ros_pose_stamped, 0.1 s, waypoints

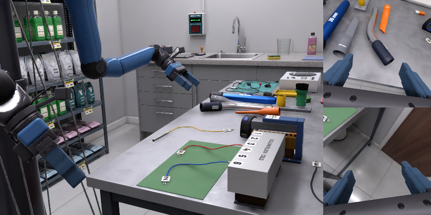R 465 -354 106, 64 13 -76, 60 -71 38, 94. L 390 535 108, 79 -4 -61, -2 -100 3, 94. Base. Camera 855 -806 382, -40 88 -25, 91 41 -4
right_pose: {position: {x: 0.4653, y: -0.3545, z: 0.1062}, orientation: {x: 0.859, y: 0.375, z: 0.342, w: 0.072}}
right_gripper: {position: 0.0940}
left_pose: {position: {x: 0.3898, y: 0.5354, z: 0.1084}, orientation: {x: 0.897, y: -0.003, z: 0.442, w: 0.021}}
left_gripper: {position: 0.0940}
base: {forward: 0.0000, left: 0.0000, turn_left: 0.000}

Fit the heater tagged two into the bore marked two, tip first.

right_pose: {position: {x: 0.4652, y: -0.3546, z: 0.1062}, orientation: {x: 0.859, y: 0.375, z: 0.342, w: 0.072}}
left_pose: {position: {x: 0.3896, y: 0.5353, z: 0.1085}, orientation: {x: 0.897, y: -0.003, z: 0.442, w: 0.021}}
base: {forward: -0.0001, left: 0.0001, turn_left: 0.000}
